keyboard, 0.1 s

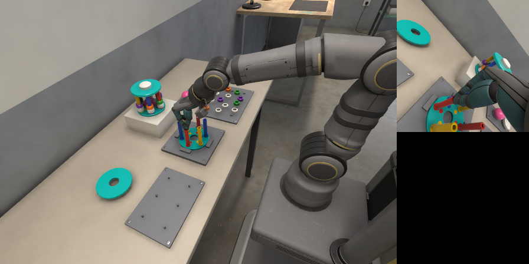R -71 433 492, 0 100 0, -89 0 45, 0, tips 12 34 105, 14 43 105, 5 36 60. Base. Camera 545, -5 68 73, 100 7 0

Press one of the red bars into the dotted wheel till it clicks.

> d1 r2
